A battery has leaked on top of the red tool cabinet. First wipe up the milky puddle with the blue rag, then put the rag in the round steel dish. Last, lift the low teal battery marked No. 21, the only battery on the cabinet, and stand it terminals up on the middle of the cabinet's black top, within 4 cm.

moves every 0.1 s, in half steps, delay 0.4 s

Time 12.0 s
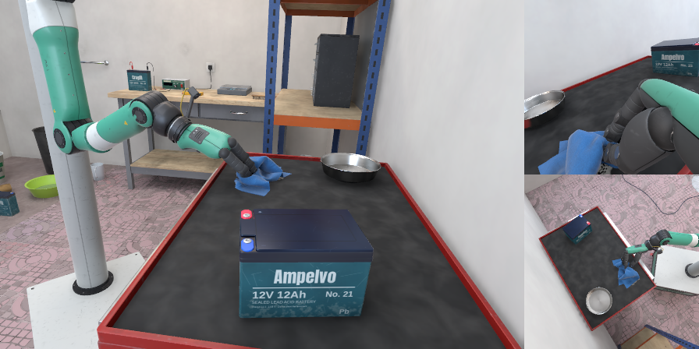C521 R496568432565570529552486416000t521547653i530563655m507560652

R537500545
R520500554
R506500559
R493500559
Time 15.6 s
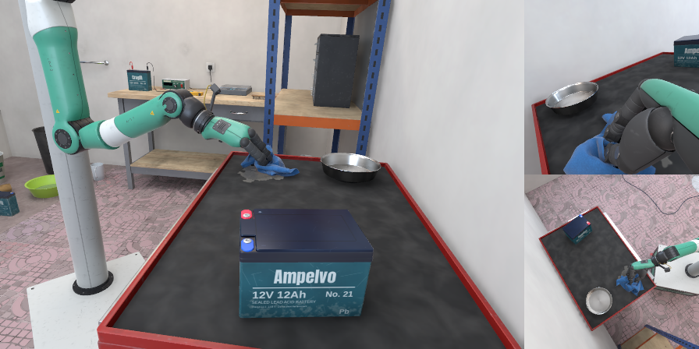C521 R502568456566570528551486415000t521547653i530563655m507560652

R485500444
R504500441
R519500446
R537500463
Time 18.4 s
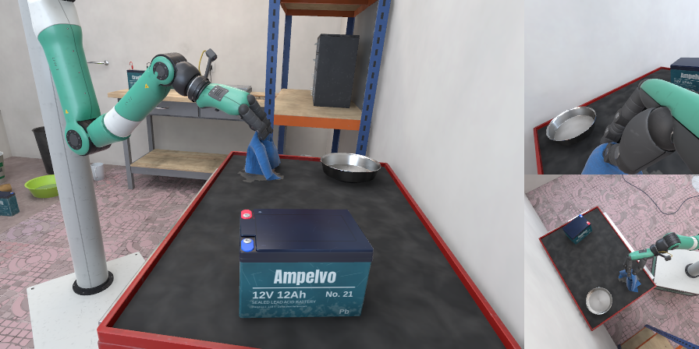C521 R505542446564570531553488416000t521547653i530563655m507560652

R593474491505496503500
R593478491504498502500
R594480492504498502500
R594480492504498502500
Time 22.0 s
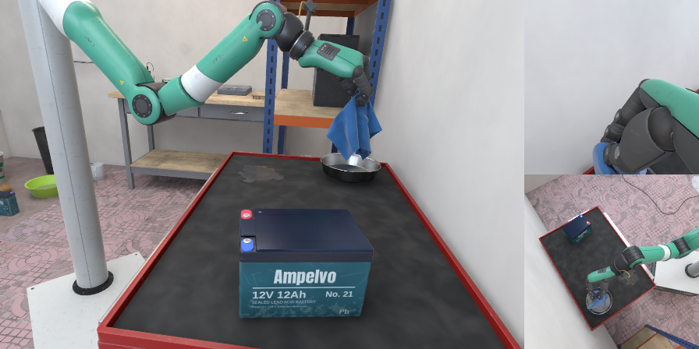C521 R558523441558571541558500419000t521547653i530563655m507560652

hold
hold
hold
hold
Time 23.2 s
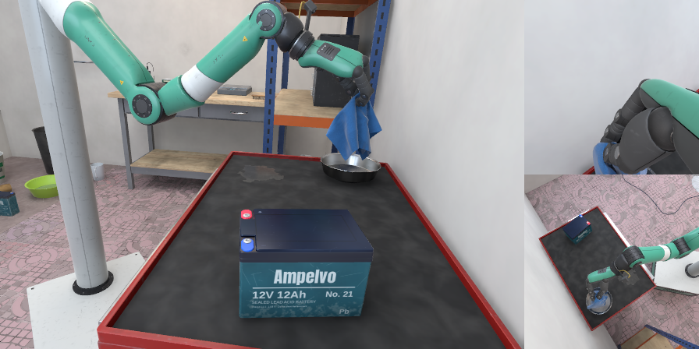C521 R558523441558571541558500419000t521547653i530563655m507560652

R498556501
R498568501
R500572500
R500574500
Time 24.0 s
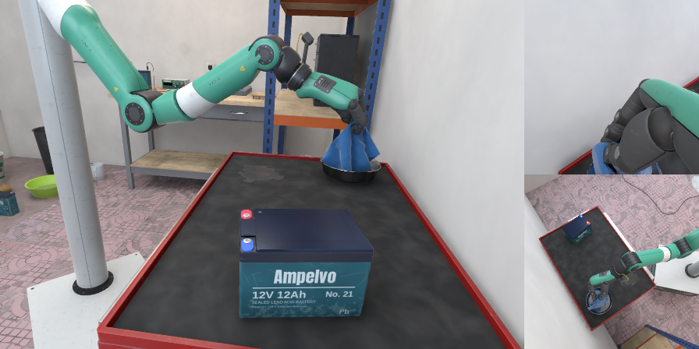C521 R558543442557571541559500419000t521547653i530563655m507560652

R500538500
R498528501
R497520500
R500510500
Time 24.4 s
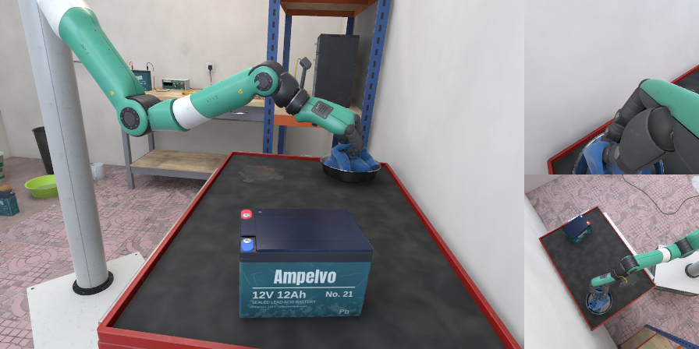C521 R558555442558571541558500419000t521547653i530563655m507560652

hold
hold
hold
Rt504531487i498479491m500497498
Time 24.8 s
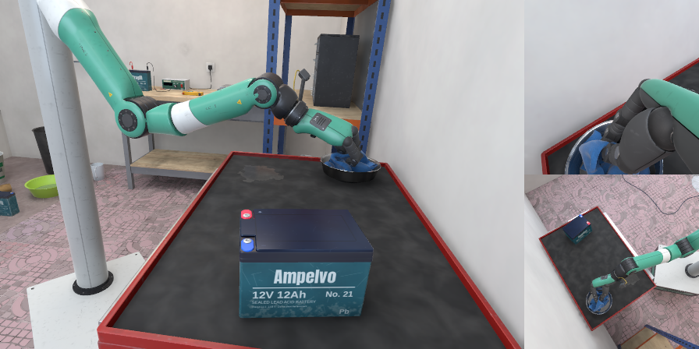C521 R558560442558571541558500419000t521547653i530563655m507560652

Rt502514494i499495497m499507500
Rt500493499i499513501m499515501
Rt500486500i500519501m499520502
Rt501483500i500522498m500518502
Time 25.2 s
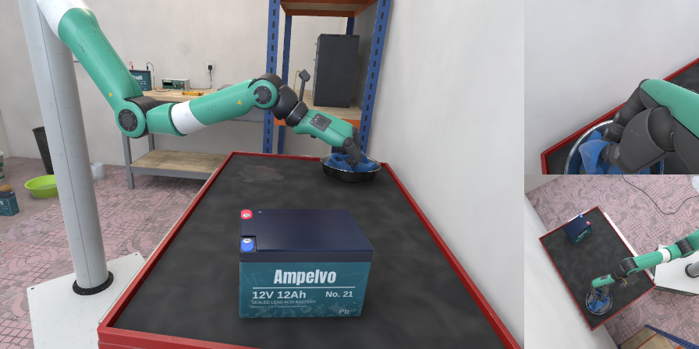C521 R558560442558571541558500419000t521547653i530563655m507560652

Rt500489501i500513499m500510502
Rt500497500i500504499m500504501
hold
R499496498t500496500i500504500m500505500
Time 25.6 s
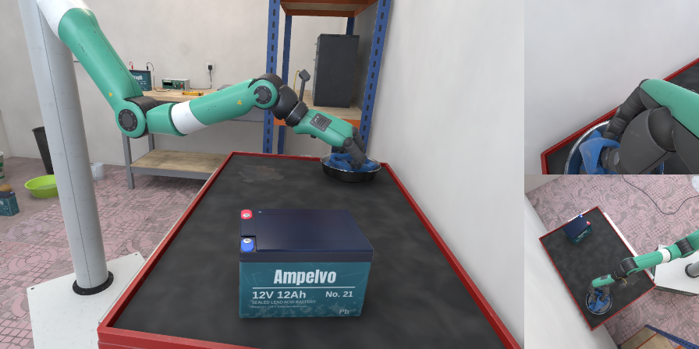C521 R558560442558571541558500419018t521539653i530576656m506577653

R497490497t500490500i500510500m500510500
R495480497t500485500i500515500m500515500
R493468495t500483500i500516500m500517500
R492454494t500482500i500517500m500517500
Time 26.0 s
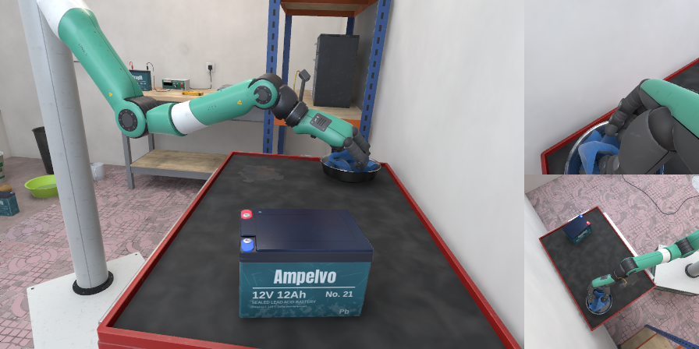C521 R558560442558571541558500419031t521532653i530584654m506584655

R489438491t500482500i500517500m500517500
R484430485498502501500t500482500i500517500m500517500
R479426473496504501500t501487500i500515500m500517499
R473440454491506502500t501485499i500514499m500515500
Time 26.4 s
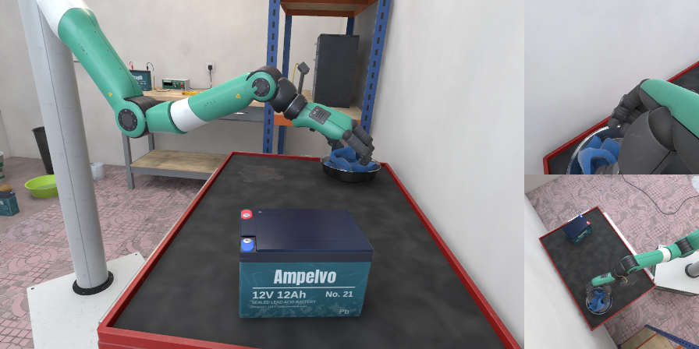C521 R557554441558570541558500419066t521515653i530601655m506602655

R466466431486510505500m500509500
R463488415482514507500
R461498409480518507500t500499500
R461504409480518507500
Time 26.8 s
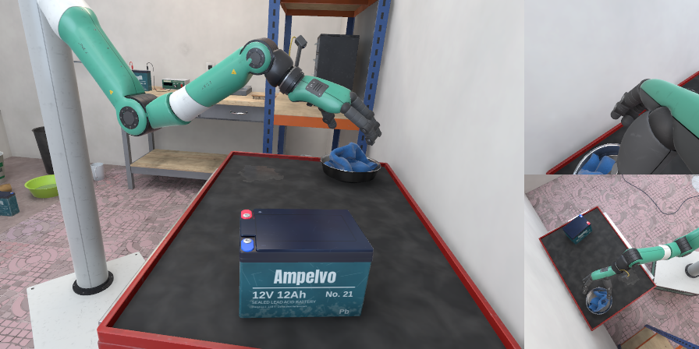C521 R552538434558572537556497417114t522492653i530626654m506626655

R461506409481518509500
R462504411481520509500
R462504411479520510500
R462506411479520510500
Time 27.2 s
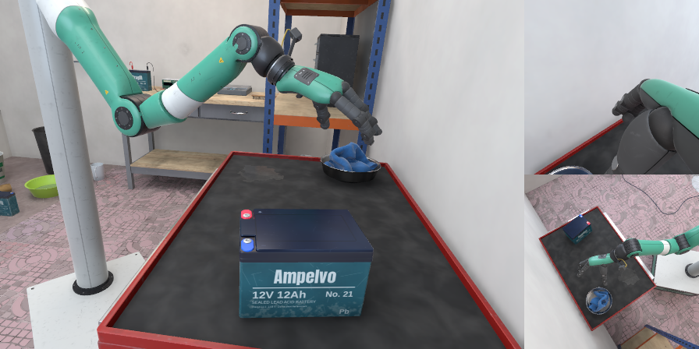C521 R543537414558579519546488412119t522486652i530630654m506630655

R464506410479522510500
R464504410481522511500
R464504410482522510500
R462504411482522510500
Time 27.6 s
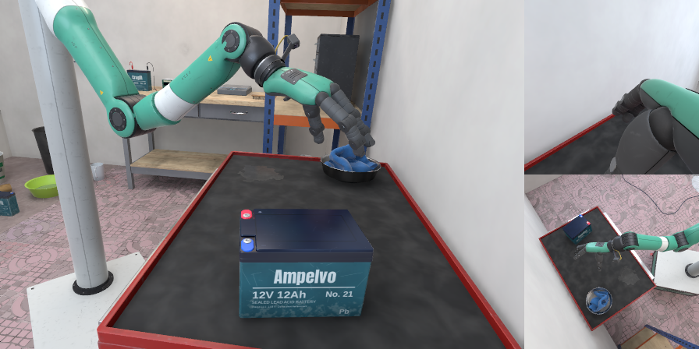C521 R536538396554584502535479409119t522486652i530630654m506630655

R463504412481522511500
R464506410482522513500
R467506410483524514500
R468504411484524512500
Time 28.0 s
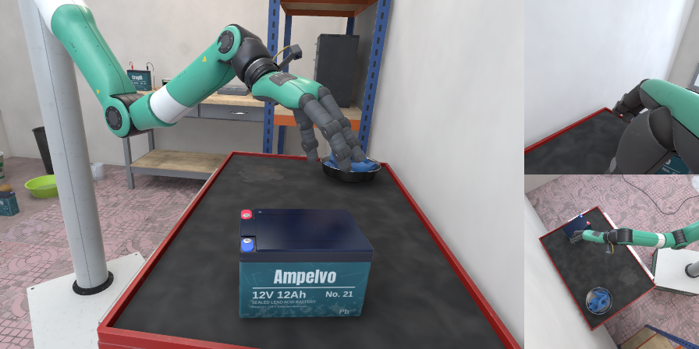C521 R527539375546587482522469408119t522486652i530630654m506630655

R469506418484522512500
R473504433488518511500
R482502452491512508500
R490502474494506502500
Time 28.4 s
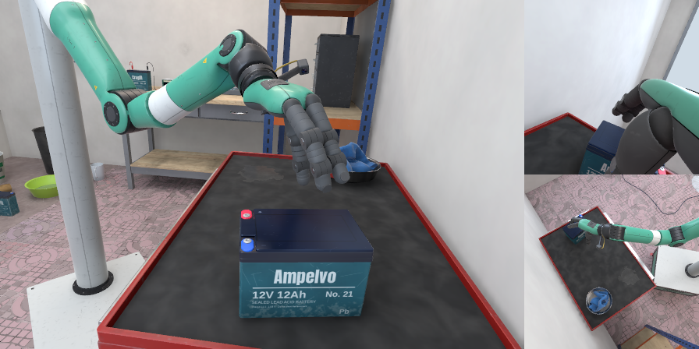C521 R519541354533587464510459409119t522486652i530630654m506630655

R496502490497504500500
R499500498498502501500
R501498502
hold
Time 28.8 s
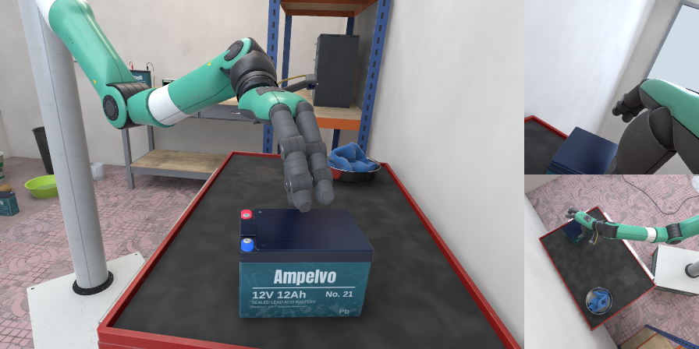C521 R513541341523586454503452412119t522486652i530630654m506630655

hold
hold
Rt500496499i500506498m500503499
Rt500486494i500516492m500511494
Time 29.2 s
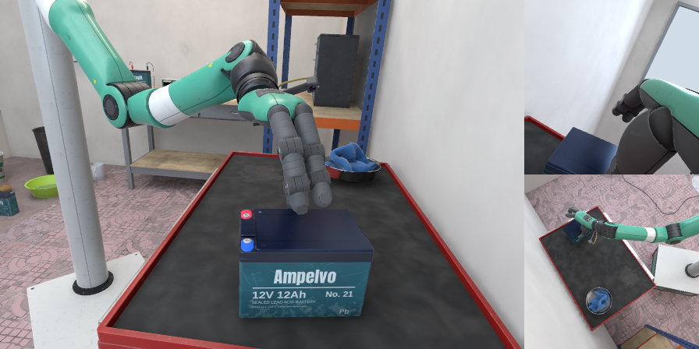C521 R513542340522586453502452413119t522486652i530630654m506630655

Rt499477487i500522486m500518488
Rt500475483i500524480m500525481
Rt501482484m500516486
Rt499492491i500510489m500511490
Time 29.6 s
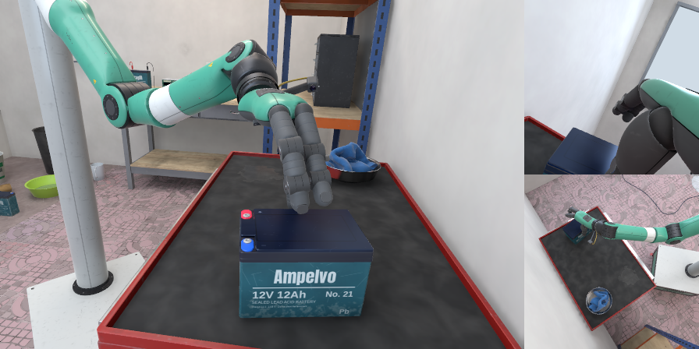C521 R513542340522586453502452413119t522482650i530635651m506634653

Rt499497496i500504496m500505495
Rt499499498
Rm500502498
hold
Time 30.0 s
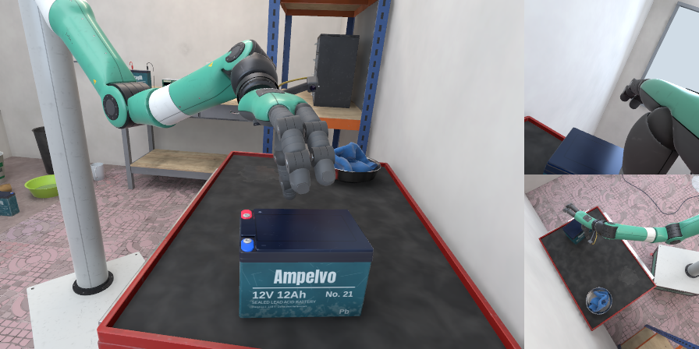C521 R513541340522586453502451413119t522456632i530659632m505656635

R500500500t500503502i500496504m500497503
R500506497503500500500t500507508i500490509m500491509
R501514492506500500500t500512511i500486512m500488511
R499524487510500499500t500510508i500488509m500488510
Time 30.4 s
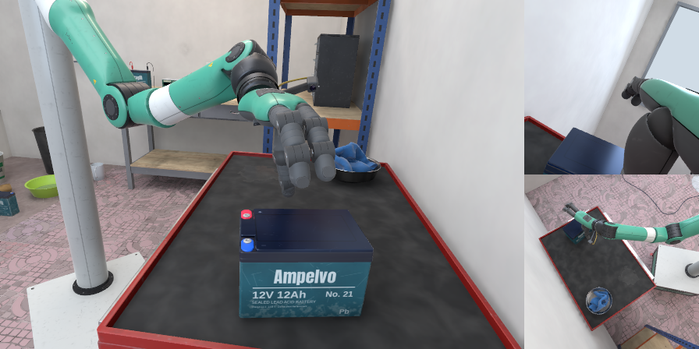C521 R513542340522586453502452413119t521455630i530660631m505660632

R500532484513500499500t500505503i500494504m500494504
R498534483511500501500i500497502m500496503
R500534484508500501500i500499501
R501530489t500501501
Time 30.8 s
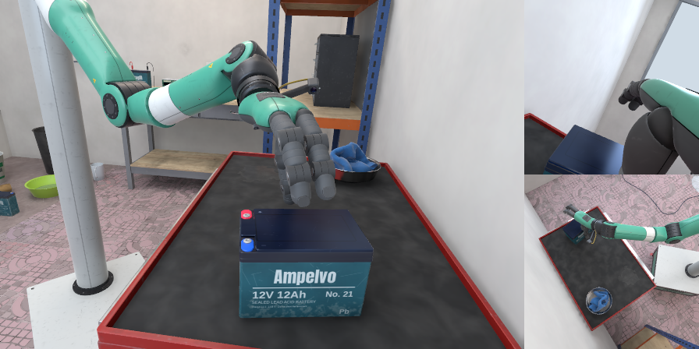C521 R513545339522588457502455411119t521466640i530647642m505649643

R502528490t500502501
R499524490
R498520489t500502501
R499512490t500499500i500499501
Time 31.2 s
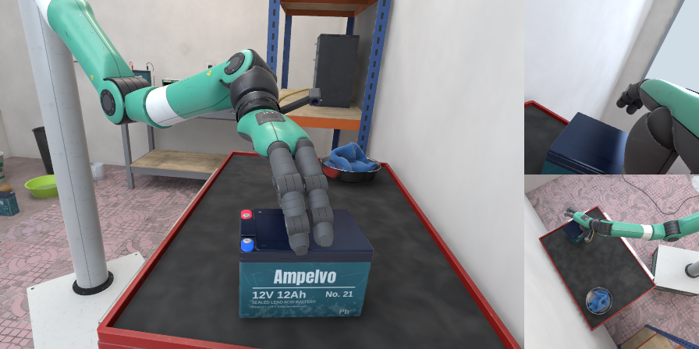C521 R513552336521590463502461408119t521468641i530644644m506645645

R500508494t500503501i500497501m500498500
R500502497t500501501i500501500m501500500
Rm500501500
Rt500500499i500499501m500499502
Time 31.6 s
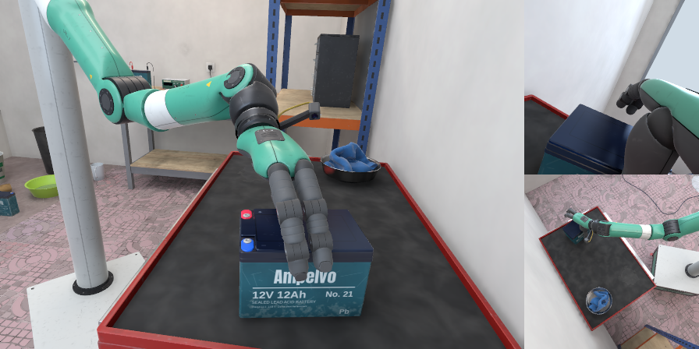C521 R513556334521590463502461408119t521470642i530644644m506645646

Ri500494504m500495503
Rt500500499i500494504m500494504
Ri500495503m500495503
Ri500494503m500495503
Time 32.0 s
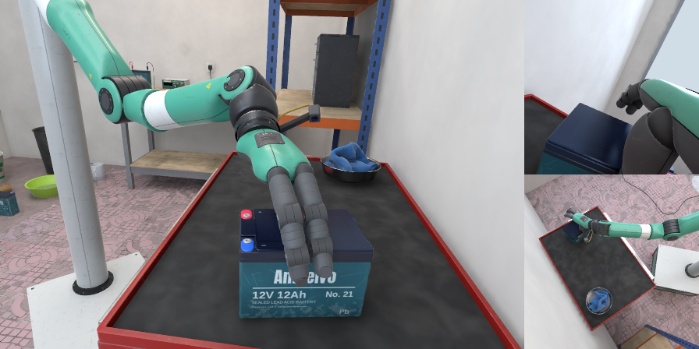C521 R513557333522590463502461408119t521471643i530645645m506645646

Ri500495503m500495503
Ri500496503m500495503
Ri500496503m500495503
Ri500494503m500495502
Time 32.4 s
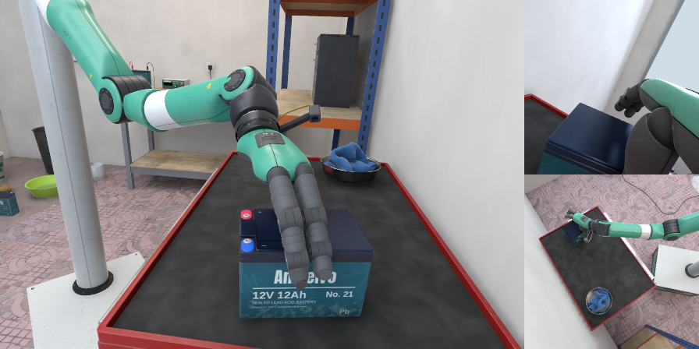C521 R513557333521590462502461408119t521471642i530637649m506638650

Ri500493502m500495501
Ri500494501m500495500
Ri500496500m500494500
Ri500494500m500494500
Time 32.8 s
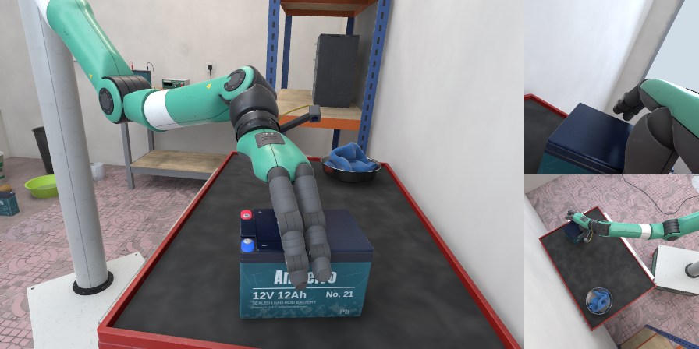C521 R513557333521590462502461408119t521471642i530633652m506632654

Ri500494500m500494500
Ri500494500m500494500
Ri500494500m500494500
Ri500494500m500494500
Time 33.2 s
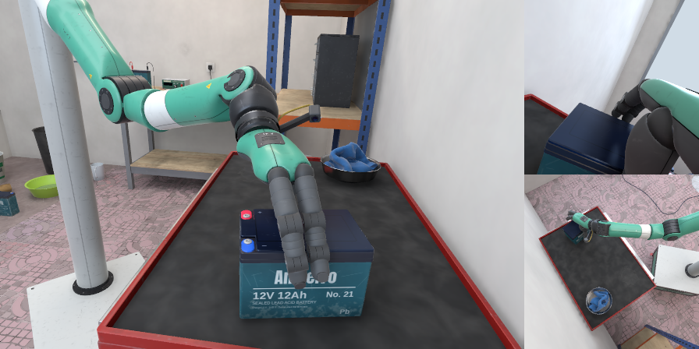C521 R513557333521590463502461408119t521471642i530623654m506624654

Ri500494500m500495500
Ri500494500m500495500
Ri500494500m500495500
Ri500494500m500495500
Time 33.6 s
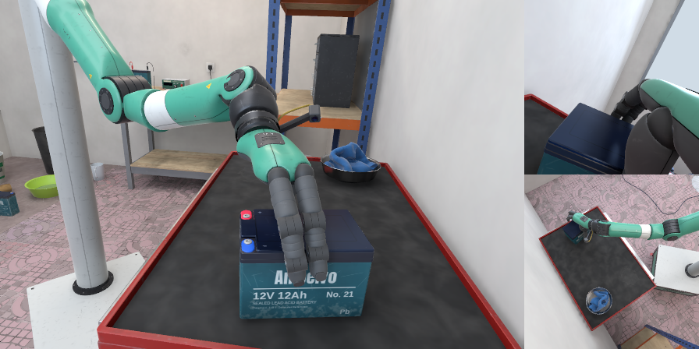C521 R513557333521590463502461408119t521471642i529614654m506616654

Ri500494500m500495500
Ri500494500m500495500
Ri500494500m500495500
Ri501500500m500495500
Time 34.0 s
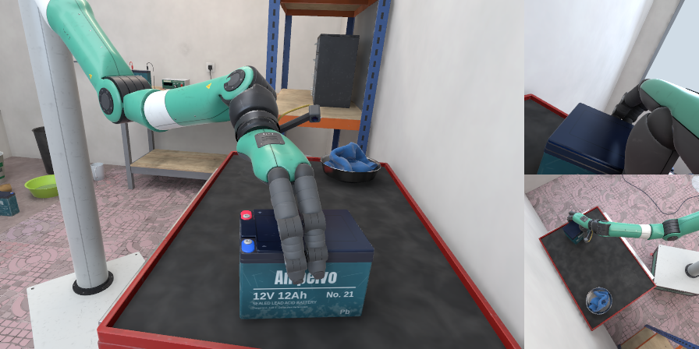C521 R513557333522590463502461408117t521471642i529607654m506610654

Rm500495500
Rm500495500
Ri500499500m499500500
Rt500503502i500496500
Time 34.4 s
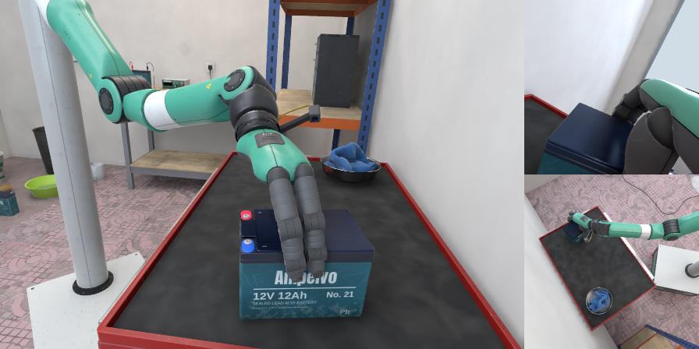C521 R513557333522590462502461408113t521471642i529603654m506605654

Rt500506503i499494500m500499500
Rt500506503m500497500
Ri500494500
Rt500501500
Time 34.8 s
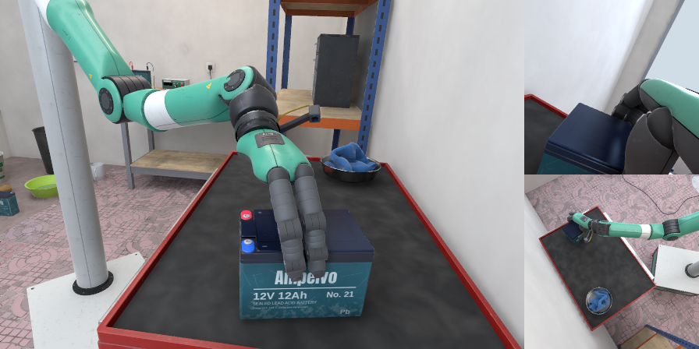C521 R513557333522590463502461408111t521472643i530604654m506603654

Rm500497500
Rt500502501m500499500
Rt500505503i500493500m500497500
Rt500515505i499486499m500494499
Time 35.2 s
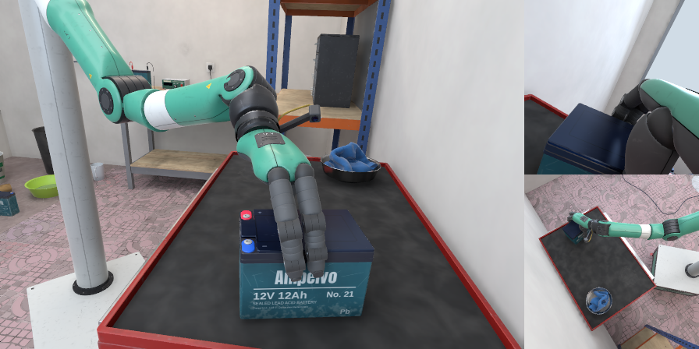C521 R513557333522590462502461408104t522477645i530602654m506602654

Rt501525506i499478497m500489497
R500500503497500500500t501524506
R501498504492500499500t500522504i500476496m501488497
R501494507486500499500i500474496m501486497
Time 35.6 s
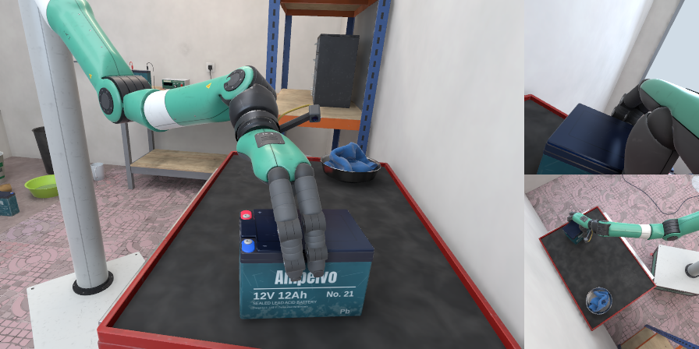C521 R513557333522590463502461408101t522480647i530601655m506601655

R502490514477500498500t497520502
R501486520469502498500
R501486526465502496500t494518501
R499486530460500497500
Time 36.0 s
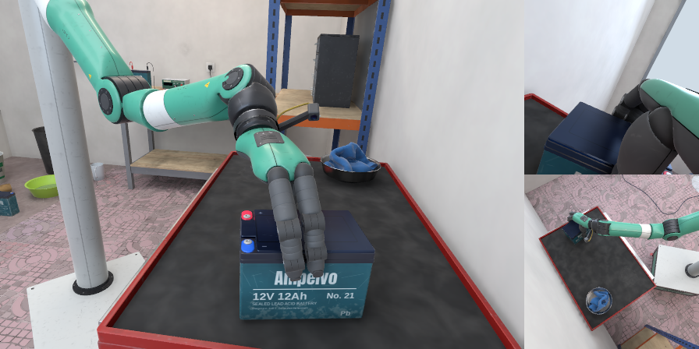C521 R513557333522590463503462408099t524484651i530604654m506603655

R500486534459500499500
R499488535458500497500
R497488537458500497500t493517501i500472496
R499490538459500499500
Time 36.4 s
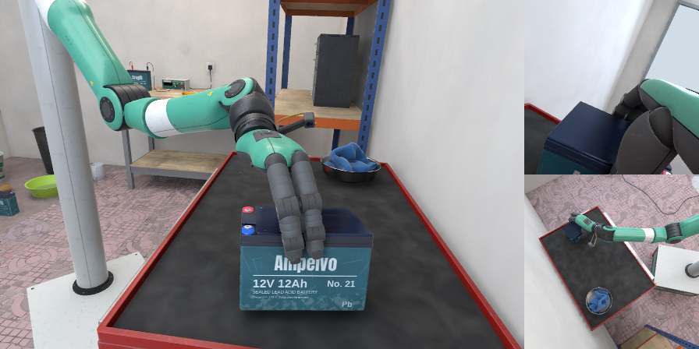C521 R513554336523583449502447415099t525485651i530605654m506603654

R499492535462500499500
R499494533465500499500
R500496527470498499500
R500496521476498500500t493517501i500474497m500487498
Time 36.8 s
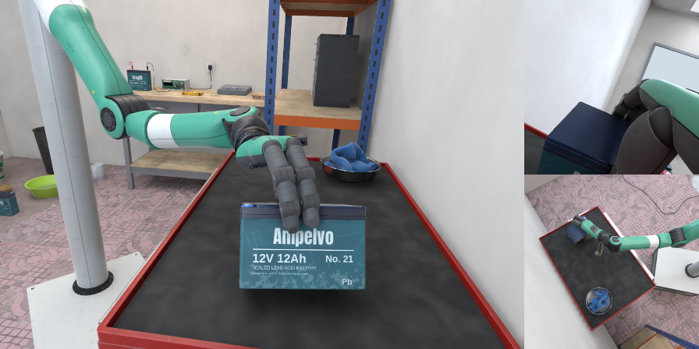C521 R512552343524563426501424436099t524484650i530604654m506603654

R500496518482500500500
R501494513489500499500
R501492507494498500500
R500486503t493518502i500477497m501489499
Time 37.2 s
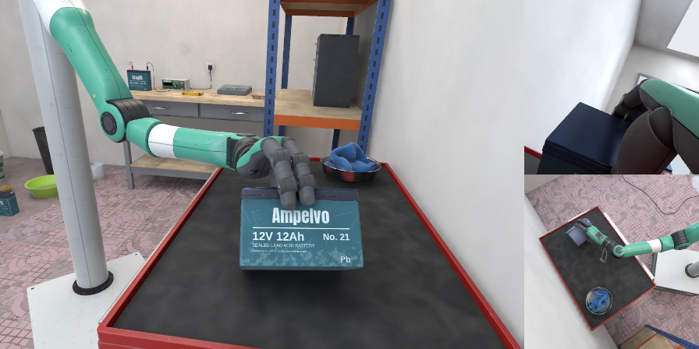C521 R512551348525545414500411454099t523483650i530602654m506602654

R501482502
R501478502
R501474502t500526503i499480497m500491498
R501470502
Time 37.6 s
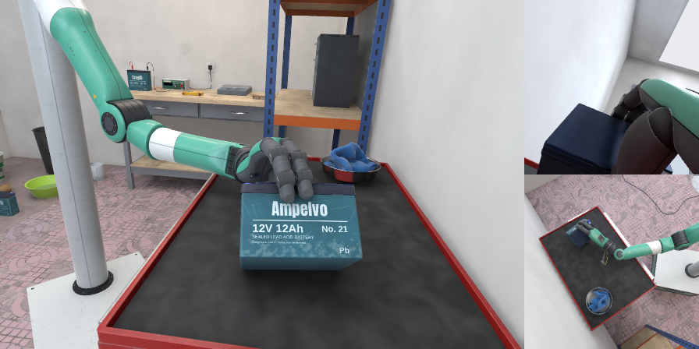C521 R512551349525539411499409459098t522482650i530601655m506600654

R500466503
R500462503
R500456503
R500454503
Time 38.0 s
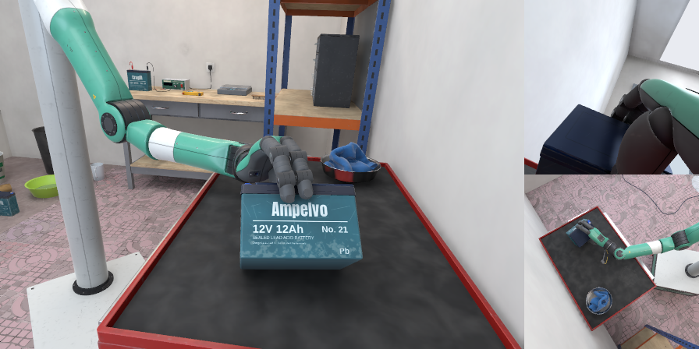C521 R512550349525540412500409458098t523480649i530599655m506599655

R498442510
R498440510
R498446507
R498462504
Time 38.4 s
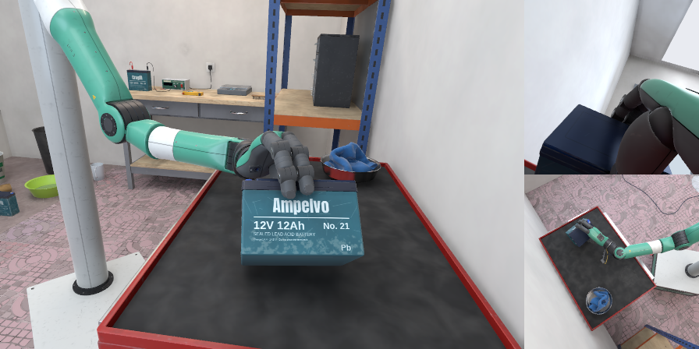C521 R512548349525541412501409458098t524480649i530599655m506598655

hold
hold
hold
hold
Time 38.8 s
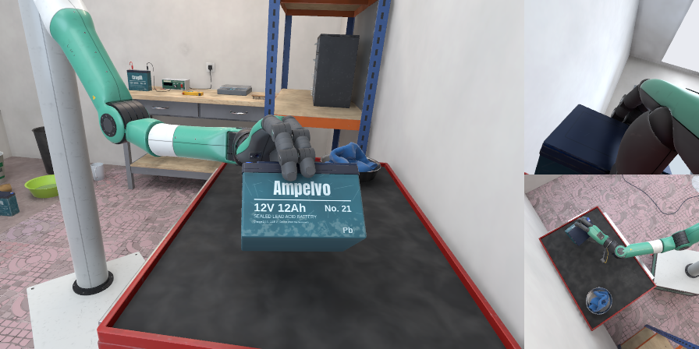C521 R512543350525541412501409458098t524480649i530599655m506598655

hold
R498470504
R498466504
R500462506
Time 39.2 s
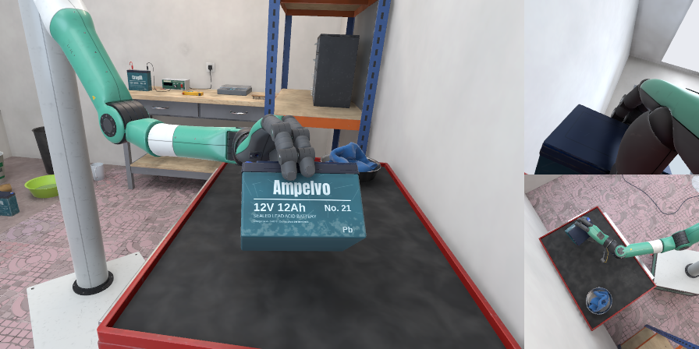C521 R512543350525541412501409458098t524480649i530599655m506598655

R500462506
R500466506
hold
hold
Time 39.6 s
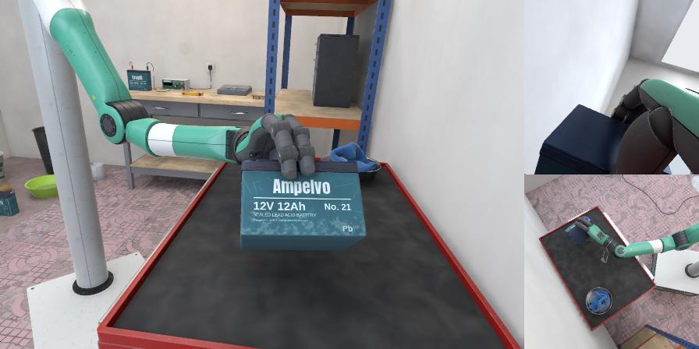C521 R512542350525541412501409458098t524480649i530599655m506598655

R501470510
R501470520
R504470531
R506470540
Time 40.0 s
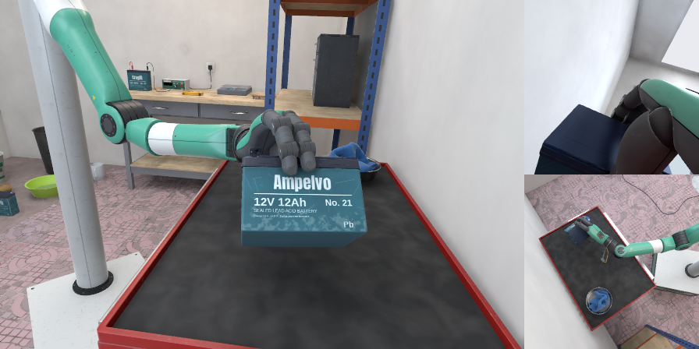C521 R512541350525541412501409458098t524480649i530599655m506598655

R508468552
R511466562
R512466569
R511470570
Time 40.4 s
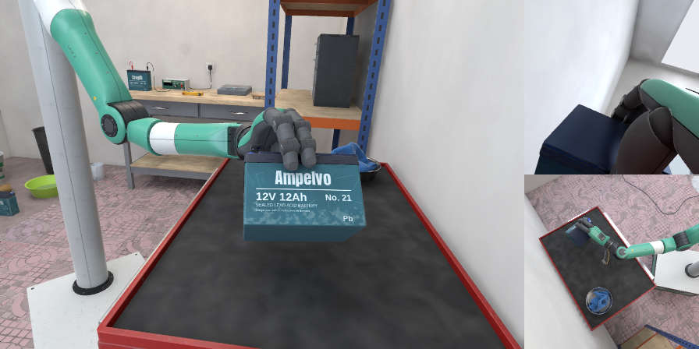C521 R513541354525541412501409458098t524480649i530599655m505598655

R511472570
R511472570
R512476572
R511484570
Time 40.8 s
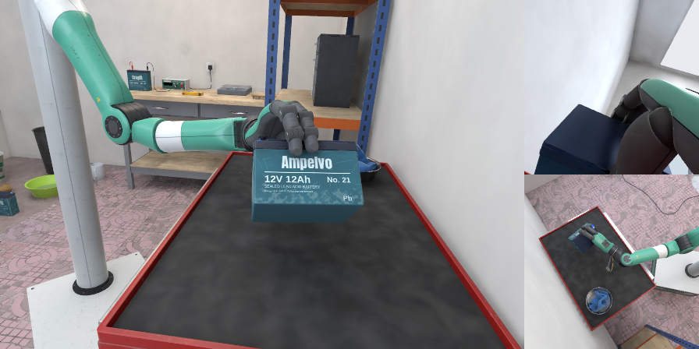C521 R516539368525541412501409458098t525480649i530599655m505598655

R512486569
R512486569
R511486570
R511488570
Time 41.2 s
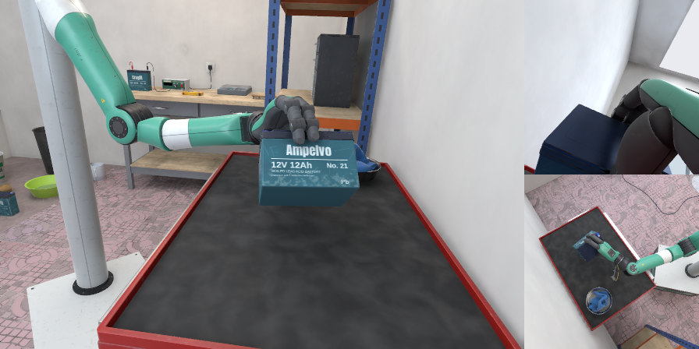C521 R519540383525541412501409458098t525480649i530599655m505598655

R510490563
R509494553
R506498537
R503498524
